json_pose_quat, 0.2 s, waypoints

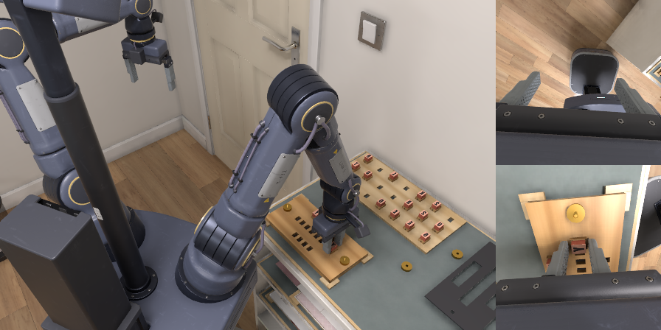R 272 -376 49, 0 0 -100, -87 50 0, 29. L 405 186 332, 0 0 -100, 0 -100 0, 110. Base. Camera -423 -508 984, 65 33 -68, 41 -91 -5
{"right": {"position": [0.272, -0.376, 0.049], "rotation": [0.000, 0.500, -0.866, 0.000], "gripper": 0.029}, "left": {"position": [0.405, 0.186, 0.332], "rotation": [0.000, -1.000, 0.000, 0.001], "gripper": 0.110}, "base": [0.000, 0.000, 0.000]}

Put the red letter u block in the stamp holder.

{"right": {"position": [0.272, -0.376, 0.059], "rotation": [-0.001, 0.504, -0.864, 0.002]}, "left": {"position": [0.405, 0.185, 0.332], "rotation": [0.000, -1.000, 0.000, 0.000]}, "base": [0.000, 0.000, 0.001]}
